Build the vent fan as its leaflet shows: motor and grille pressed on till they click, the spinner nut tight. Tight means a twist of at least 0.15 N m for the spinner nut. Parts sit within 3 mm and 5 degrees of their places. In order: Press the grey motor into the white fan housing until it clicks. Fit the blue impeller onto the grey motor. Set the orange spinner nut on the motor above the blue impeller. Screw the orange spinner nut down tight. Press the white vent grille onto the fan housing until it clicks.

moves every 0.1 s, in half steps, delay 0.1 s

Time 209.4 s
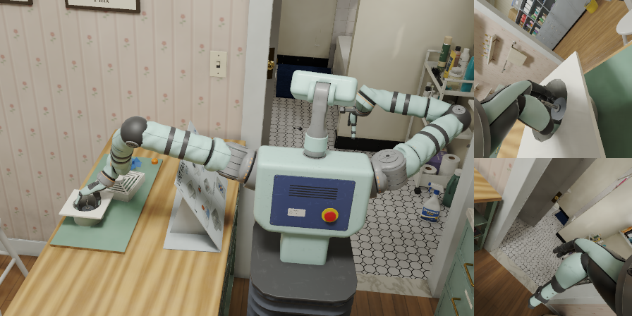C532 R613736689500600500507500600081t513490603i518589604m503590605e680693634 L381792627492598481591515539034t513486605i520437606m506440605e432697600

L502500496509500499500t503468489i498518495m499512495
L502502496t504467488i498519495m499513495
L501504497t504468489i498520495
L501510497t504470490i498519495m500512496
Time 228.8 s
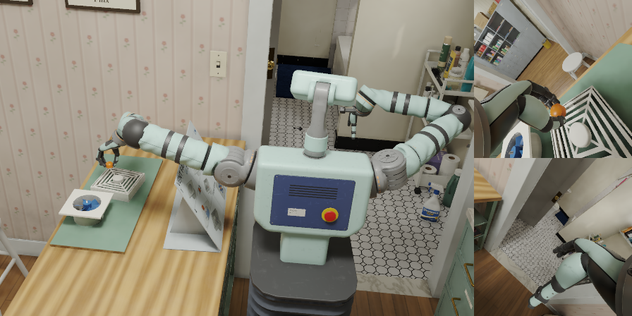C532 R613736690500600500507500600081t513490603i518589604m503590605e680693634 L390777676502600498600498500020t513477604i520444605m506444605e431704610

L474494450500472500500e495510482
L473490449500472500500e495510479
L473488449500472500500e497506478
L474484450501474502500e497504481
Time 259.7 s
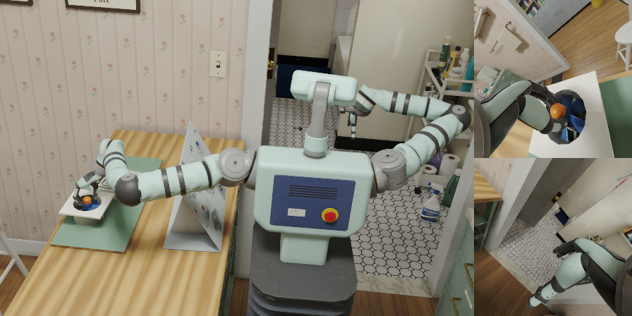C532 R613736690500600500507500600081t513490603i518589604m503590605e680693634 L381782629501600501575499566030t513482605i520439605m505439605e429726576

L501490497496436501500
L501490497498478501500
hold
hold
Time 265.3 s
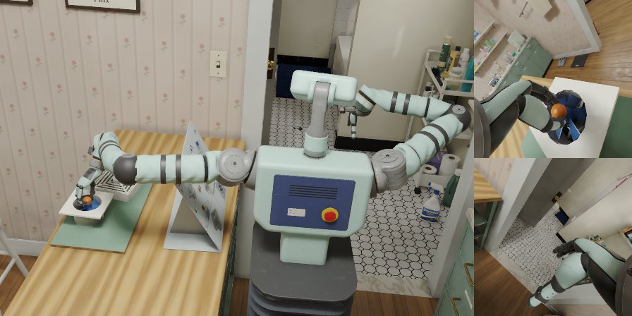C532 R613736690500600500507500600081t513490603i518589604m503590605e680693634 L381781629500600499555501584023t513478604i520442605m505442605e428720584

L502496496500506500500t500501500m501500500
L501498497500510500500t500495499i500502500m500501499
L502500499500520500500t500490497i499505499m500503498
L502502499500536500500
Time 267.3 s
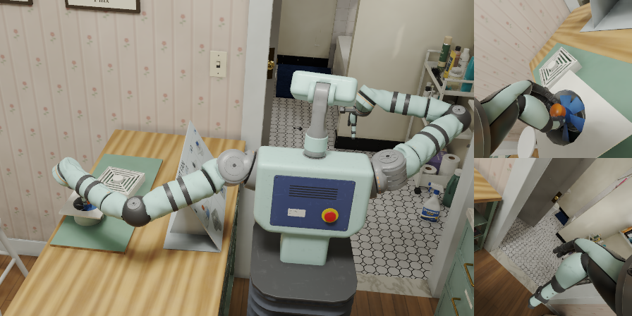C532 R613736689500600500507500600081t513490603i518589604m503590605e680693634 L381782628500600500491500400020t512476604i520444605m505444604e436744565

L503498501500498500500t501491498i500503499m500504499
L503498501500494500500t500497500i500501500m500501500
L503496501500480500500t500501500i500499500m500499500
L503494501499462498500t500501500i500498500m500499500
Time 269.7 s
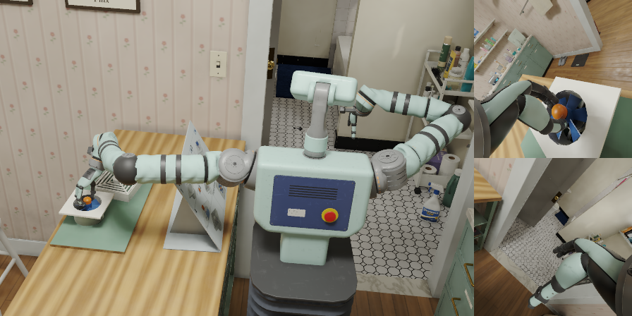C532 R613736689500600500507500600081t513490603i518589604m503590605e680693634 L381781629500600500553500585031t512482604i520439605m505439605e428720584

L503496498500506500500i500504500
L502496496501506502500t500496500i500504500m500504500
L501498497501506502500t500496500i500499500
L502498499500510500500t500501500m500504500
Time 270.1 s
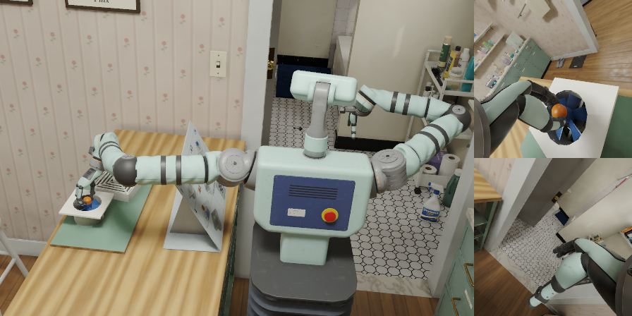C532 R613736689500600500507500600081t513490603i518589604m503590605e680693634 L381781629500600500557500582022t512478605i520443605m505443605e428721583

L502500499500520500500t501497499i499501500m501500500
L501502497500536500500t501492498i499505499m500502499
L502504499500568500500t501489497i499506499m500503498
L502504499500594500500t500489497m500505498
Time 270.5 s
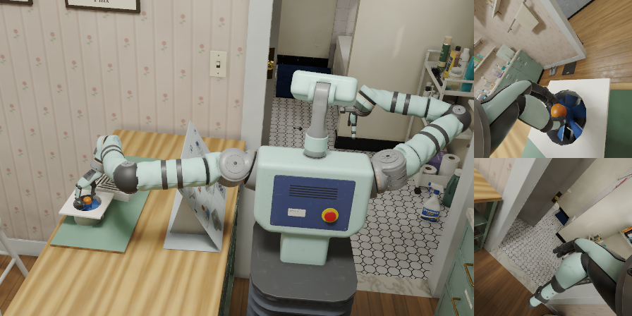C532 R613736690500600500507500600081t513490603i518589604m503590605e680693634 L381782629500600500574500567021t513477604i520443605m505443605e429724579

L502502496502606499500t500489497i500506499m500506498
L501502497502610499500t501488497
L502502499501610502500t501489497
L502500499501608502500e538536446
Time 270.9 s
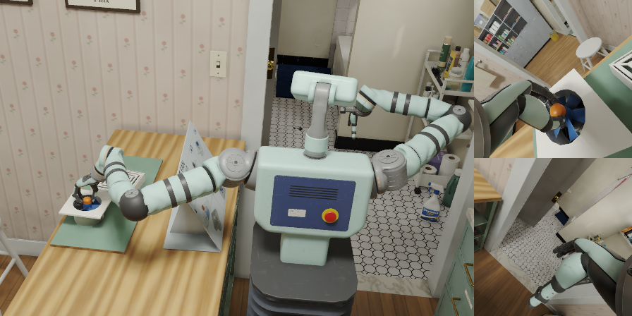C532 R613736689500600500507500600081t513490603i518589604m503590605e680693634 L381782629501600499598499482020t512476604i521444605m505443604e438737558

L502500499502608499500e531540467
L502502499502610499500
L502502499503610501500
L500500500503608501500e490520531
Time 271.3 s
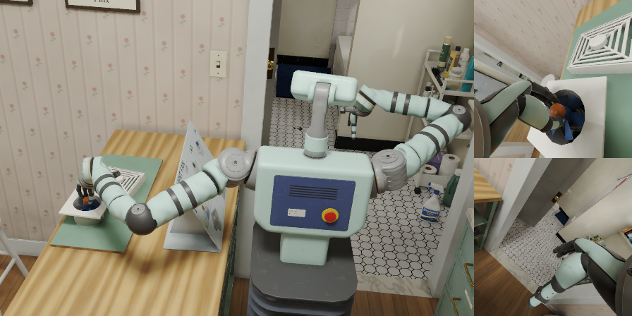C532 R613736689500600500507500600081t513490603i518589604m503590605e680693634 L381782628500600499562499421020t512476604i521444605m505443604e441742554

L500500500502604499500
L503500501502592499500
L503500501502556499500
L503500501500520500500
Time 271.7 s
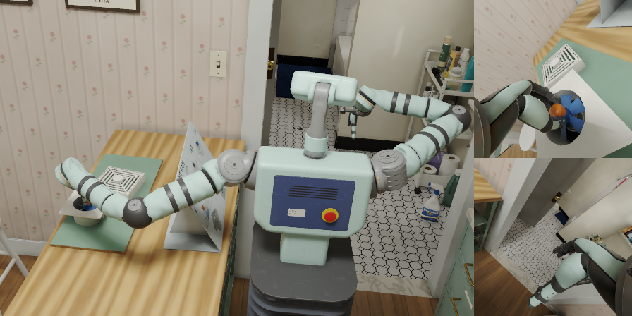C532 R613736689500600500507500600081t513490603i518589604m503590605e680693634 L381782628500600500495500400020t512477604i520444605m505444604e437744563

hold
hold
L503498501500498500500t501491498i499504499m500504499
L503498501500494500500t501497500i500501500m500501500
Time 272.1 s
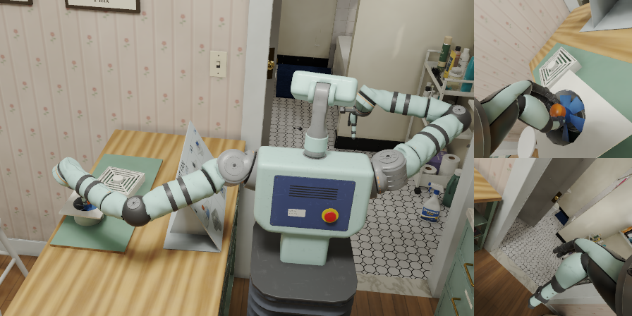C532 R613736689500600500507500600081t513490603i518589604m503590605e680693634 L381782628500600500491500400020t512477604i520444605m505444604e436743565

L503496501500480500500t500501500i500499500m500499500
L504494499499462498500t500501500i500498500
L503494498499432498500t500501500i500497500m500498500e522496454
L501494497500406500500t501502500i500497500m500497500
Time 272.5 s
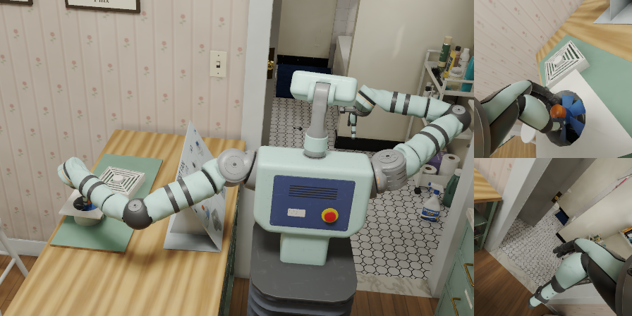C532 R613736690500600500507500600081t513490603i518589604m503590605e680693634 L381782629500600499523499403024t512479604i521443605m505443604e439743559

L503494498501396502500e517478457
L504494499501392502500m500499500e509496482
L503496501501390502500t500501500i500498500m500499500e501510504
L501496502501390502500t500501500
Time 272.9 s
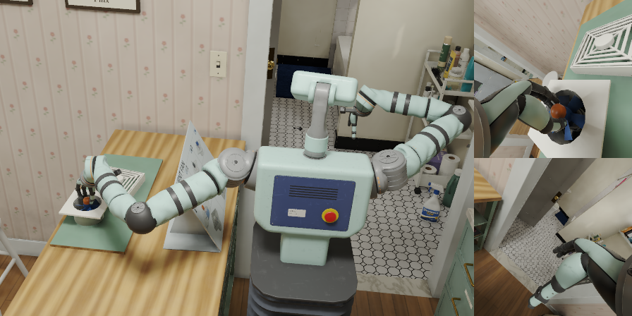C532 R613736689500600500507500600081t513490603i518589604m503590605e680693634 L381782628501600499587499450028t512481604i521440605m505440604e441741554

L500496500501392502500
L499496498498392501500t500501500
L502496499498390501500m500499501
L502494499498390501500
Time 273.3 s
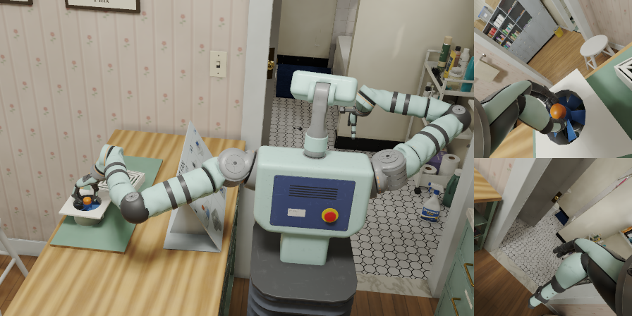C532 R613736689500600500507500600081t513490603i518589604m503590605e680693634 L381782629501600501595499531030t512482604i521439605m505440605e434737566

L502494499497394499500e464436589
L501494497497402499500e470402592
L501490497497436502500
L501488497498476501500
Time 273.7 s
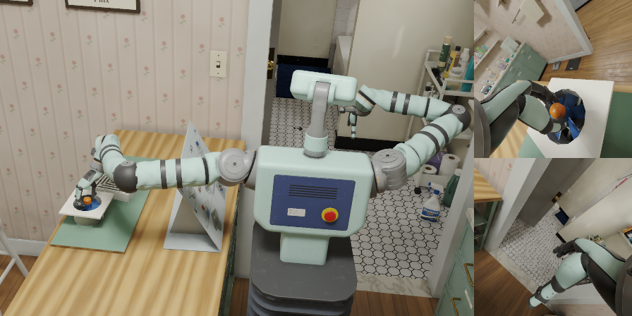C532 R613736690500600500507500600081t513490603i518589604m503590605e680693634 L381782629500600500558500582030t512482604i521439605m505439605e428725581

hold
hold
L502496496500502500500t500498500i499502500m500503500
L501496497500504500500t500495500i499505500m500505500
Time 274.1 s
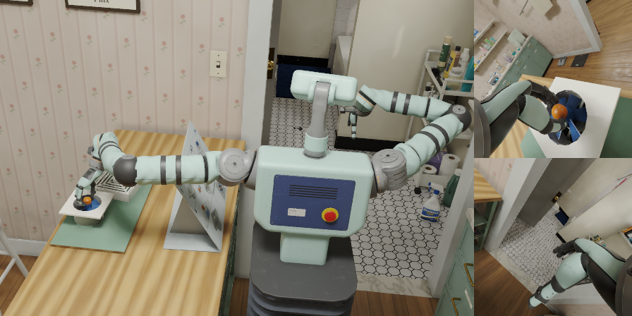C532 R613736689500600500507500600081t513490603i518589604m503590605e680693634 L381781629500600500553500585030t512482604i521439605m505439605e428721584

L502498499500506500500m500505500
L503498498500506500500t500496500i500505500m500505500
L502496496500506500500t500501500i500501500m500502500
L501498497500508500500t500496499i500502499m500502499
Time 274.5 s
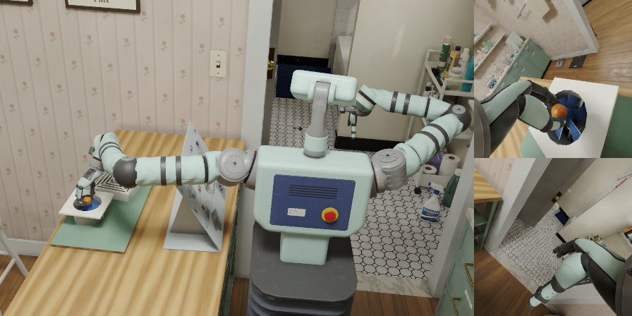C532 R613736690500600500507500600081t513490603i518589604m503590605e680693634 L381781628500600500557500582022t513479605i520443606m505444606e428722583

L502500499500520500500t501490498i499504499m500504498
L502502499500538500500t501485496i499506498m500505497
L503502498500568500500t501487497
L503502498500594500500i500507498m500506498
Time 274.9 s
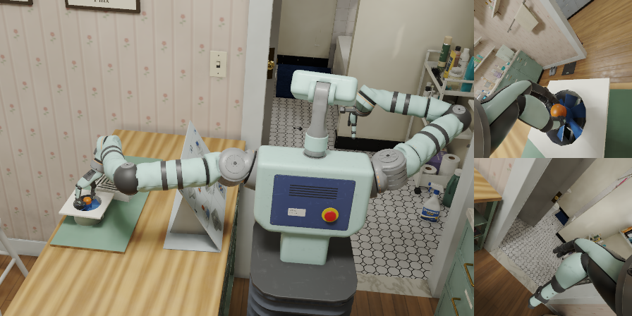C532 R613736690500600500507500600081t513490603i518589604m503590605e680693634 L381782629500600500574500567020t513477604i520444605m505444605e429725579

L501502497502606499500
L501502497502610499500e539538418
L502502499501610502500t500488497
L502502499501608502500e537530444
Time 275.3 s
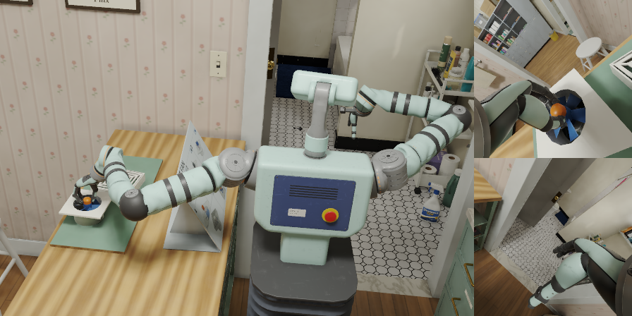C532 R613736689500600500507500600081t513490603i518589604m503590605e680693634 L381782629501600499598499483019t513476604i521444605m505444605e437736558

L502502499502610499500e531542467
L502502499502610499500
L501502497503608501500e504528509
L501502497503608501500
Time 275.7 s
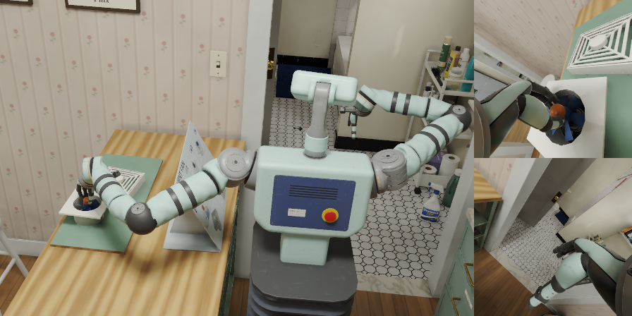C532 R613736689500600500507500600081t513490603i518589604m503590605e680693634 L381782628500600499562499421019t512476604i521444605m505444605e441741554

L502502499502604499500
L503502501502594499500
L503500501502558499500
L502500499500520500500
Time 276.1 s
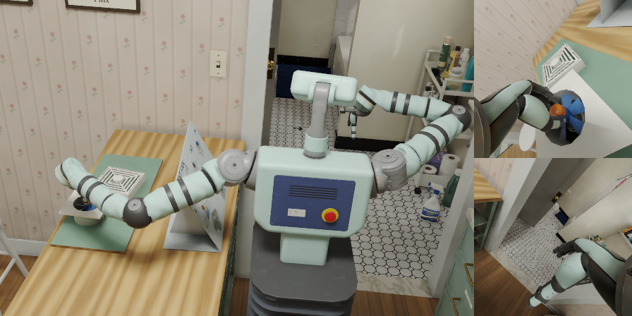C532 R613736689500600500507500600081t513490603i518589604m503590605e680693634 L381782628500600500495500400020t515477604i521444605m505445605e437744563

hold
hold
L502500499500498500500t498491497i499504499m500504499
L502498499500494500500t499497500i500501500m500502500
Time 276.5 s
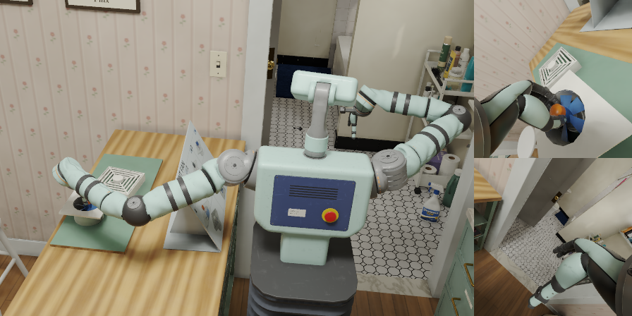C532 R613736689500600500507500600081t513490603i518589604m503590605e680693634 L381782628500600500492500400019t515477604i521445605m505445605e436743565

L502494499500482500500t500501500i500499500m500499500
L502492499499464498500t500501500i500499500m500499500
L503492498499434498500t500501500i500498500m500498500
L503492498500410500500t500502500i500498500m500498500e525490447
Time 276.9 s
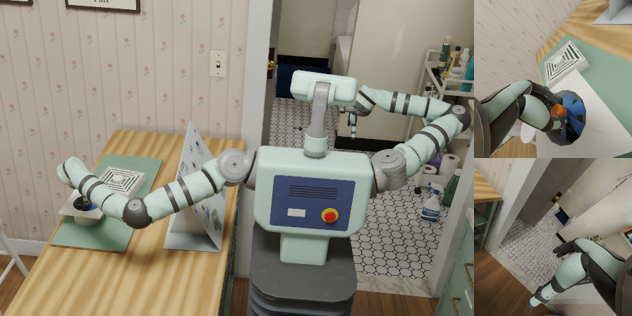C532 R613736690500600500507500600081t513490603i518589604m503590605e680693634 L381782629501600499514499401023t515479605i521443605m505443605e437743562

L503492498501400502500t500503500i500497500m500497500e519480456
L504494499501398502500i500498500e510492479
L504498499501400502500t499502500e503510501
L500498500501400502500
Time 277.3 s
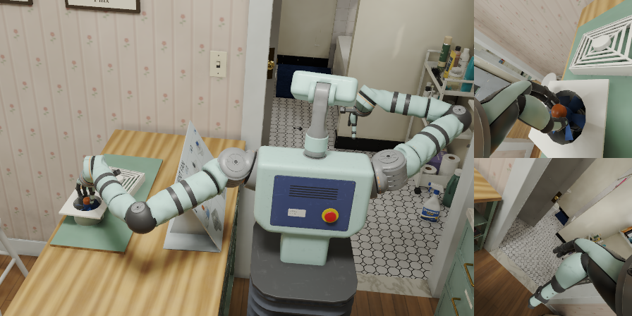C532 R613736689500600500507500600081t513490603i518589604m503590605e680693634 L382781628501600499578499438028t515481605i521440605m505440605e441740553

L498496501501414502500t499501500i499499500
L499494498499434503500t499501500m501499500
L502494496498464501500
L503496498498488501500t499500500
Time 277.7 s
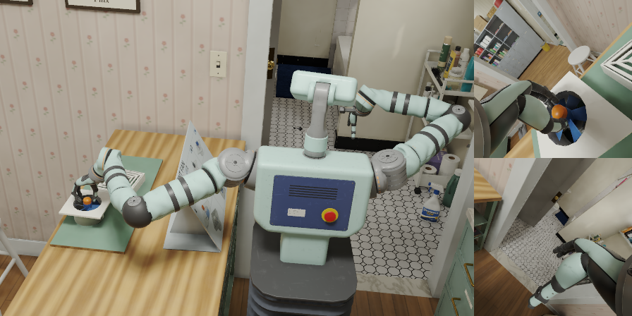C532 R613736690500600500507500600081t513490603i518589604m503590605e680693634 L381781629500600500600500491030t514482605i520439605m505439605e438739558

hold
L501496497
Lt500497500i500502500m500503500
L502496499500502500500t500494500i500508500m500505500
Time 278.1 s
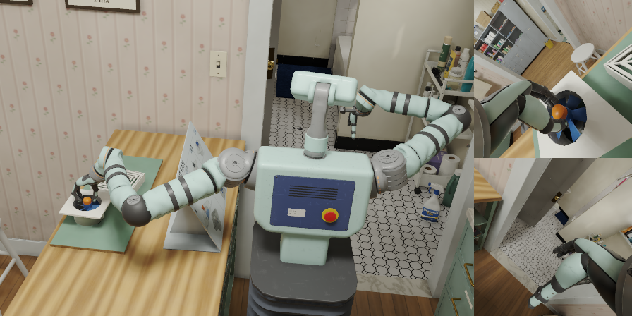C532 R613736689500600500507500600081t513490603i518589604m503590605e680693634 L381781629500600500600500493030t513482605i520439605m506439605e437739559

L502496499499504498500i500507500m500505500
L502496499499506498500t500495500i500504500m500505500
Lt500499500i500501500m500501500
L503496498503504501500t500491498i499504499m500504499
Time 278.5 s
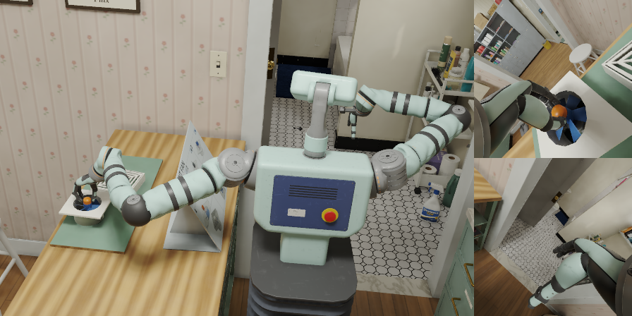C532 R613736690500600500507500600081t513490603i518589604m503590605e680693634 L381781629500600499599500490022t513479605i520444605m506444606e437739559

Lt501483495i499508498m499507497
L503498498500504500500m499508497
L502500499500504500500t501483495i499510498m500509497
L501502497500506500500m500509497
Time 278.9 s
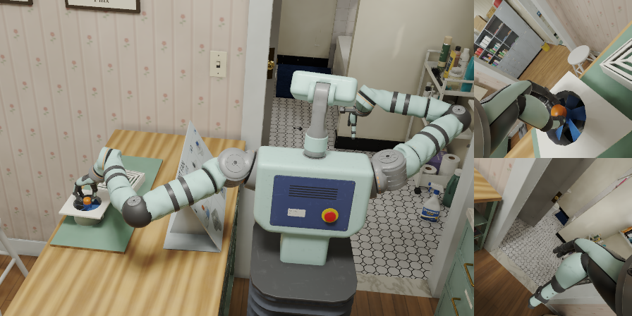C532 R613736689500600500507500600081t513490603i518589604m503590605e680693634 L381781629500600500599500487019t513476604i520445605m505444605e438739559

L501506497500512500500i498510497
L501508497500522500500t502481493m500510496
L502510496500534500500t502478492i498511496m500511496
L502510496499548498500t501477492i498512496
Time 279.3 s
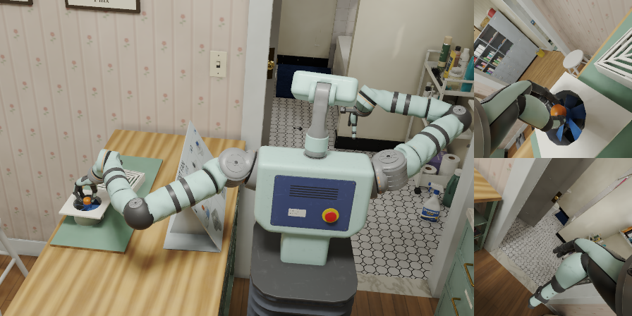C532 R614736689500600500507500600081t513490603i518589604m503590605e680693634 L381782629500600500597500474019t514476604i520445605m505445605e439740557

L501510497499560498500t499478492
L502510499501564497500i498514496
L502510499501564497500e508514494
L500510500500566500500t496479493m500511496e503518505
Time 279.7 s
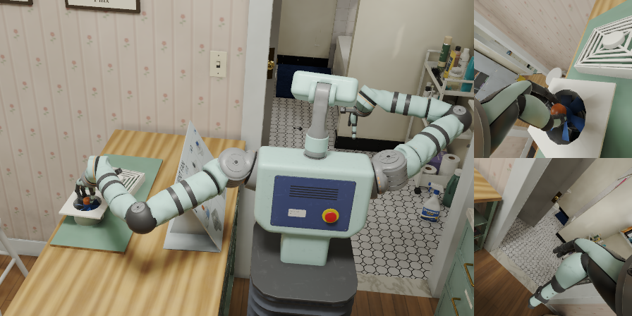C532 R614736689500600500507500600081t513490603i518589604m503590605e680693634 L381782628500600500576500435018t517475604i520444606m505445605e441740554

L502508499500564500500e498514511
L501506497500556500500e496514515
L499506498500544500500t493480493i499512496
L499506498499526498500
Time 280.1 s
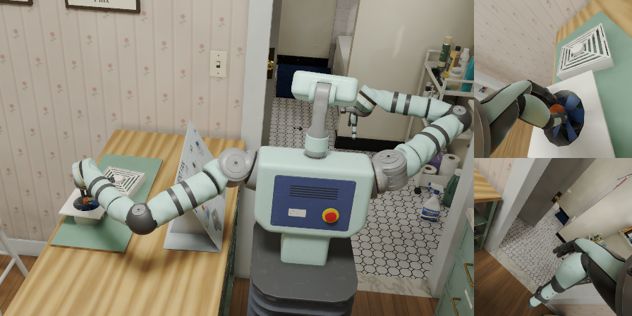C532 R614736689500600500507500600081t513490603i518589604m503590605e680693634 L381783629500600500542500409016t520474604i520446605m504445605e441743556

Lt490480492
L501506497500504500500
Lt488480492
hold
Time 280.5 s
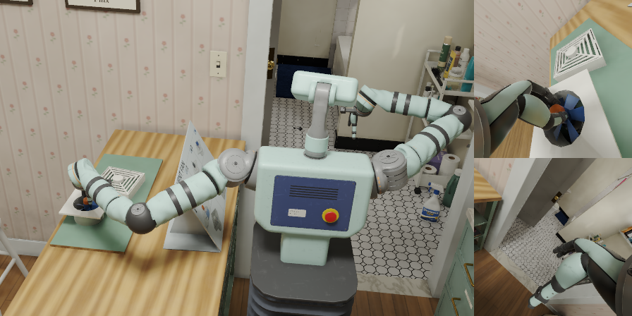C532 R614736689500600500507500600081t513490603i518589604m503590605e680693634 L381783629500600500535500406015t520474604i520446605m504446605e440744557

Lt487480492i498511496
Lt494485495i499508497m501508497
Lt496495499i500503499m501503499
Lt500501500i500499500m500499500
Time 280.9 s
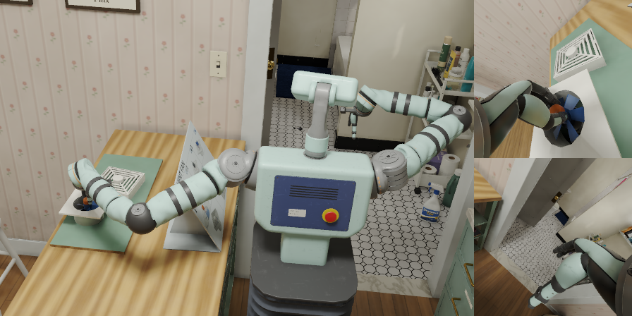C532 R614736689500600500507500600081t513490603i518589604m503590605e680693634 L381783629500600500535500406016t520474604i520446605m504445605e440744557

L501504497i500499500
Lt499502500i500498500m500498500
L501500497t499502500i500498500m500498500
Lt498505500i500494500m500495500
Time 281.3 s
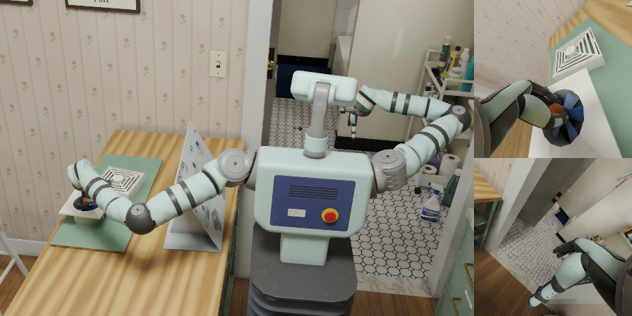C532 R613736690500600500507500600081t513490603i518589604m503590605e680693634 L381784629500600500534500406021t521477604i521443605m504443605e440744557

Lt494506500i499494500m501495500
Lt493505500i499497500m501497500
Lt494502500
hold
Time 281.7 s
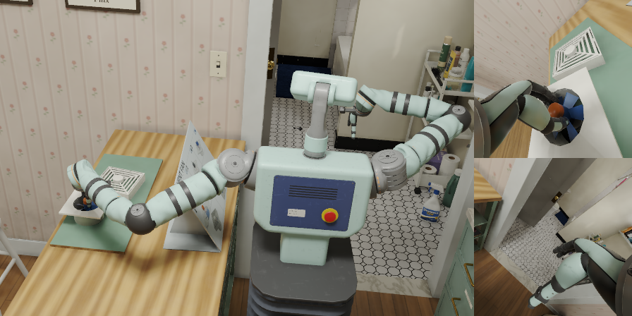C532 R613736689500600500507500600081t513490603i518589604m503590605e680693634 L381784629500600500534500406031t514482604i520439605m505439605e440744557

hold
L502486499500484500500
L502478499500462500500
L503482498500436500500
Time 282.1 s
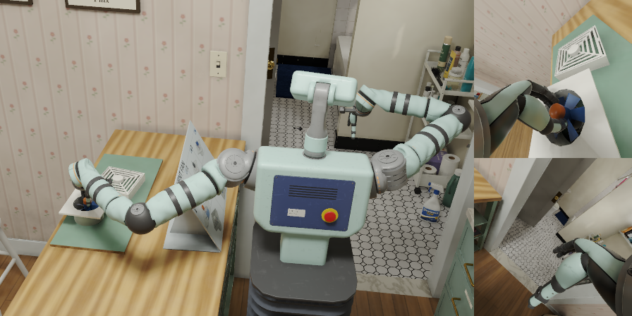C532 R613736690500600500507500600081t513490603i518589604m503590605e680693634 L381782629500600499543499410031t513482604i520439605m505439605e440743556

L503492498500418500500e505480482
L503496498501422502500e504516502
L502496499501438502500
L500496500500464500500
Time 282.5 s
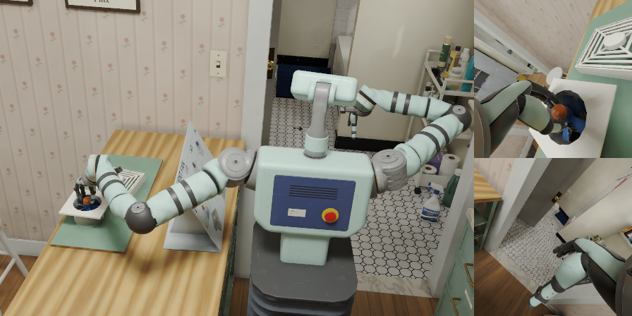C532 R613736689500600500507500600081t513490603i518589604m503590605e680693634 L381781628500600500584500446031t513482604i520439605m505439605e441741554

hold
hold
hold
L503496498500502500500t500498500i500502500m501502500
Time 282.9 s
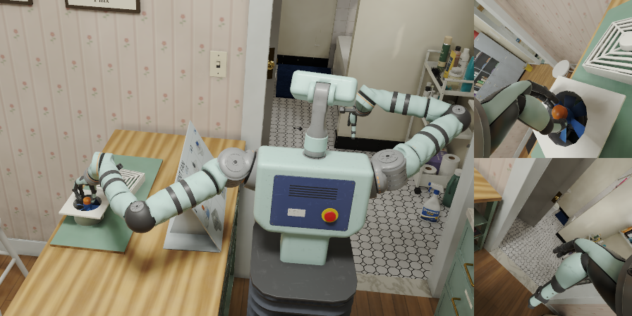C532 R613736690500600500507500600081t513490603i518589604m503590605e680693634 L381781629500600500589499455031t513482604i520439605m505439605e440741555

L503498498501504502500t500492500i500505500m501508500
L503498498501506502500t500496500m500509500
Lt500496500i500505500m500505500
L501496497502504499500t500502500i500505500m500499500
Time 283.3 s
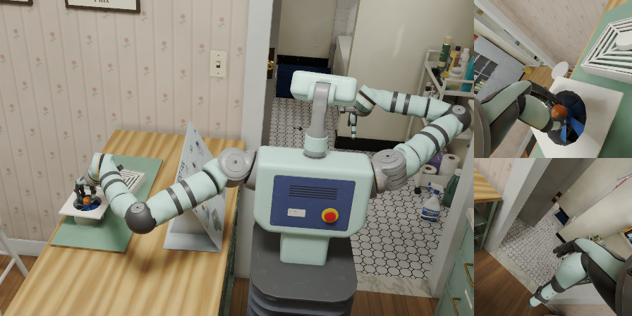C532 R613736689500600500507500600081t513490603i518589604m503590605e680693634 L381781629500600500588500452022t513478604i520443605m505444606e441741554

Lt500496499i500502499m500503498
L503498498500504500500t501486496i499505498m500507497
Lt501483495i499506498m499509497
L503502498500506500500t501485496
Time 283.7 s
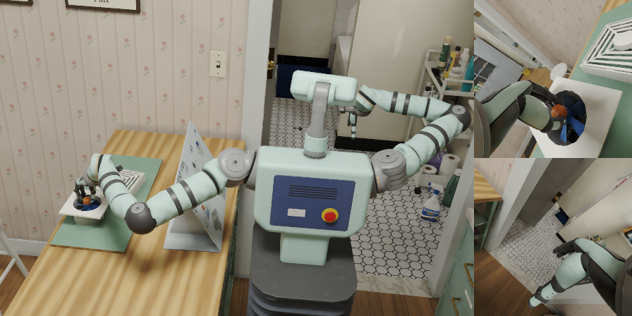C532 R613736689500600500507500600081t513490603i518589604m503590605e680693634 L381782629500600500586500449020t513477604i520444605m505444605e441741554

L503504498500512500500
L501506497500522500500t501485496i499507498
L501508497500534500500t501483495i499509498m500510497
L501508497500550500500t500481494i499510497m500510496
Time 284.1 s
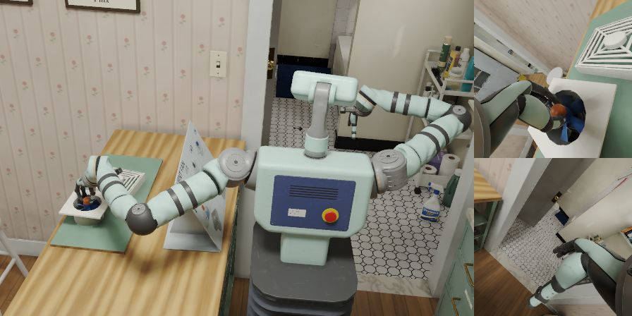C532 R614736689500600500507500600081t513490603i518589604m503590605e680693634 L381782628500600500579500439019t515476604i520444605m504445605e441742554

L499508498499562498500t499481493m501511496e501516509
L500508500499564498500t497481493i498511496
L503508501500558500500
L501506497500538500500
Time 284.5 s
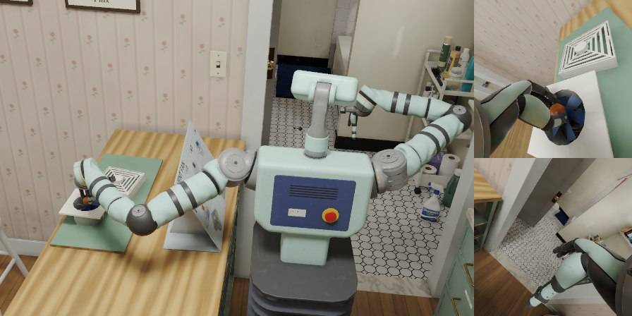C532 R614736689500600500507500600081t513490603i518589604m503590605e680693634 L381783629500600500545500411017t519475603i520445605m505445605e441744555

Lt492482494i499509498
L501504497500504500500
Lt490482493
hold
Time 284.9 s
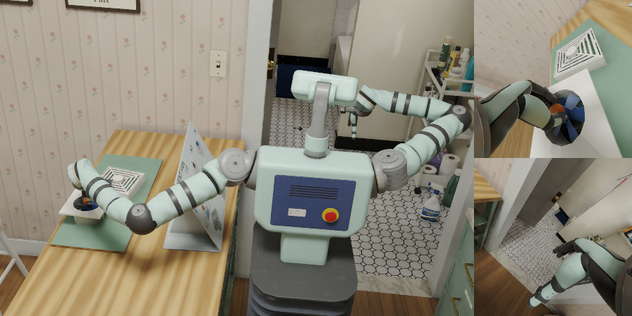C532 R614736689500600500507500600081t513490603i518589604m503590605e680693634 L381783628500600500535500406017t520474603i520445605m505445605e440744557

Lt489482493i499510497
Lt495487496i499507498m500508497
Lt497496499i500502499m500503499
Lt500501500i500499500m500499500
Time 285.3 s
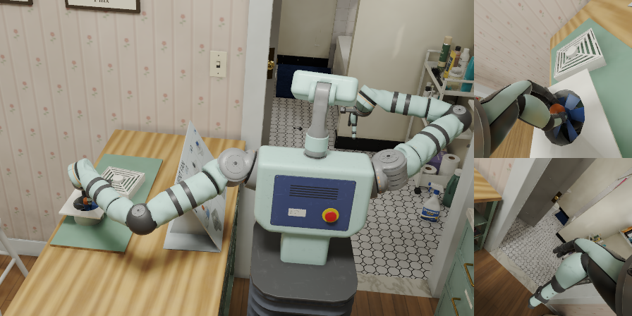C532 R614736689500600500507500600081t513490603i518589604m503590605e680693634 L381783628500600500535500406017t520475603i520444605m504445605e440744557

Lt500501500i500499500
Lt499502500i500498500m500498500
Lt499502500i500498500m500498500
Lt499503500i500496500m500496500
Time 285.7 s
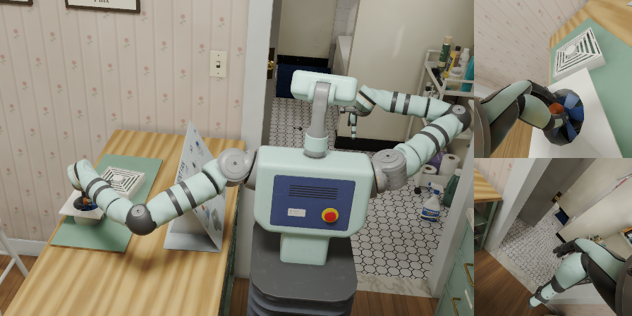C532 R613736689500600500507500600081t513490603i518589604m503590605e680693634 L381784628500600500535500406022t520477604i520442605m504443605e440745557

Lt499503500i500497500m500497500
L502496499i500499500
Lt497502500
Lt495502501m501499500
Lt495502501i500499500
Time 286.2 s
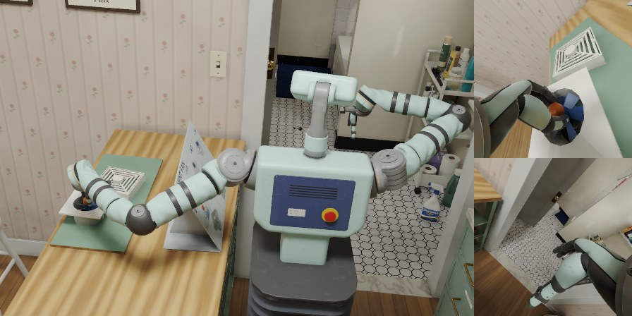C532 R613736689500600500507500600081t513490603i518589604m503590605e680693634 L381784628500600500534500406028t517481604i520440605m505439605e440745557

Lt496502501
L502494499t497504500i500496500m500497500
L502482499t498509500i500491500m500491500
L502466499t499511500i500489500m500489500
